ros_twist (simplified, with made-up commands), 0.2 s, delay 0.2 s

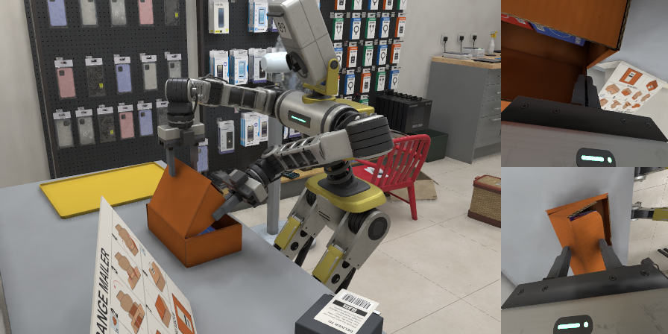R 508 49 183, -1 0 -100, -100 -7 1, 52. L 487 206 115, 86 10 -50, -13 99 -3, 2. Base. Camera 902 1125 602, -46 -82 -34, -88 48 1

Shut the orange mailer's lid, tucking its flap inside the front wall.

right_twist: {linear: {x: 0.000, y: 0.000, z: 0.000}, angular: {x: 0.00, y: 0.00, z: 0.00}}
right_gripper: {position: 0.052}
left_twist: {linear: {x: 0.001, y: 0.002, z: -0.003}, angular: {x: -0.02, y: -0.01, z: 0.00}}
left_gripper: {position: 0.040}
cmd_vel: {linear: {x: 0.000, y: 0.000}, angular: {z: 0.00}}
